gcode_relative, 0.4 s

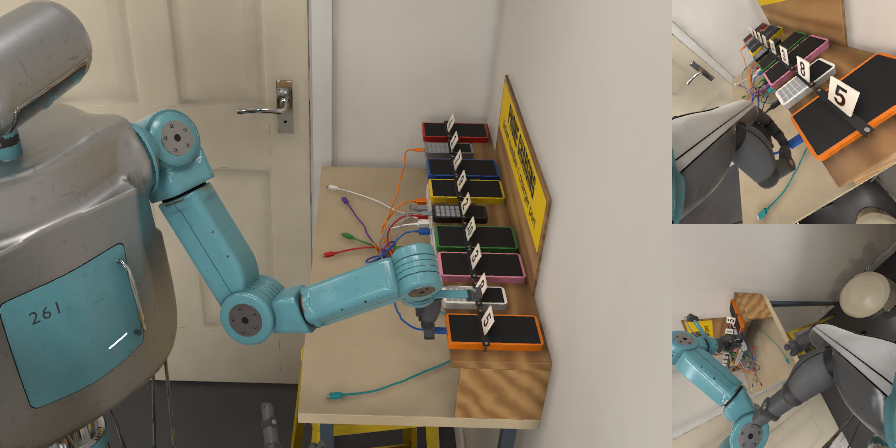R 432 124 201, -59 78 21, 35 48 -80, 96, tips 15 -12 123, 21 106 124, 4 106 125. L 411 479 135, 15 1 -99, 65 -75 9, 0, tips 16 -38 106, 19 -53 108, 7 -44 65. Base. Camera 986 -414 1072, -55 62 -56, 75 67 0

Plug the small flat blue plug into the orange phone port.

T2 G91 G1 X0.0 Y0.0 Z0.0 A0.0 B0.0 C0.0 S8.9
T2 M100 (thumb) 0.2 7.2 0.6
T2 M100 (index) -0.8 -5.3 0.6
T2 M100 (middle) -0.1 0.9 6.3
